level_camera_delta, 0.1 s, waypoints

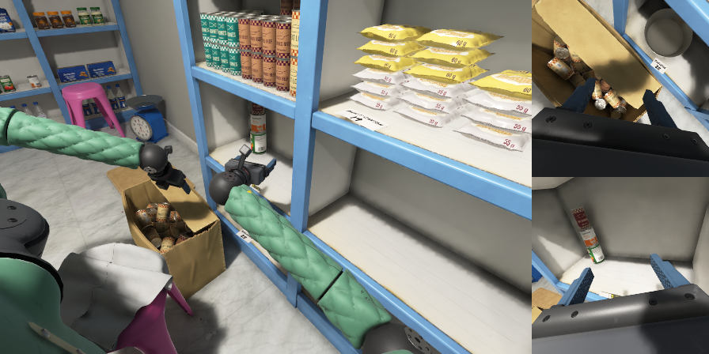R -31 458 775, 37 13 92, 93 0 -38, 94. L -339 617 846, 7 88 47, 95 8 -30, 79. Camera 1080, -1 56 83, 100 1 0

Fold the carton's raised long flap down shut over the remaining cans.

done
